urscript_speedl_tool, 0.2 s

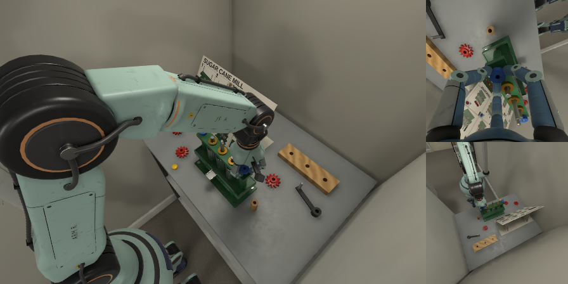R 55 607 322, -1 100 1, -96 -1 27, 23, tips 0 -19 146, 18 10 146, -17 10 146. Base. Camera 1659, -6 82 58, 100 7 0

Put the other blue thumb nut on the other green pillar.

speedl(in_tool([-0.001, -0.001, 0.021, 0.00, 0.00, 0.00]), a=5)
rq_move(241)
set_thumb([0.000, 0.000, 0.000])
set_index([0.000, 0.000, 0.000])
set_middle([0.000, 0.000, 0.000])
set_base([0.000, 0.000, 0.00])
